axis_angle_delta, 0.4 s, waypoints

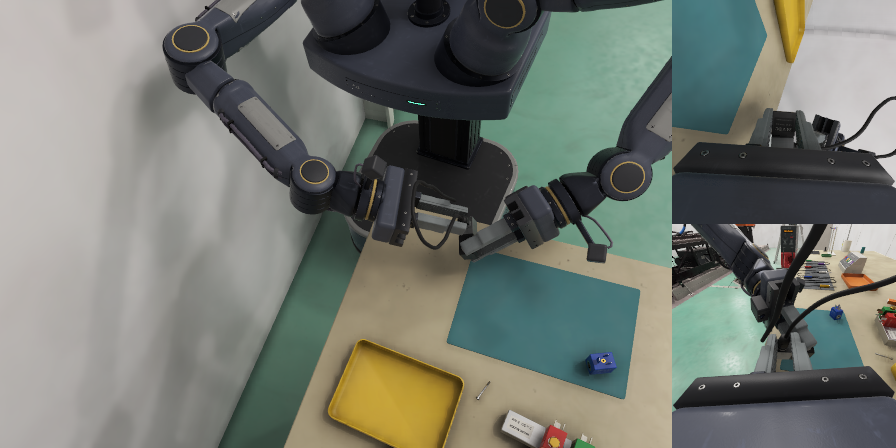R 458 256 955, -26 92 -28, 95 30 8, 18. L 480 290 923, 68 -66 -33, 25 -21 94, 29. Camera 828 384 1648, -36 -37 -86, -46 87 -18

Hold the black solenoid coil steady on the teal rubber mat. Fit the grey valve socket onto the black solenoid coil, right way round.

right position: -0.1 -0.1 -0.1; rotation: -0.34 0.93 0.11 9.8; gripper: 0.0
left position: 0.0 -0.4 0.2; rotation: -0.27 -0.22 -0.94 2.2; gripper: 0.0
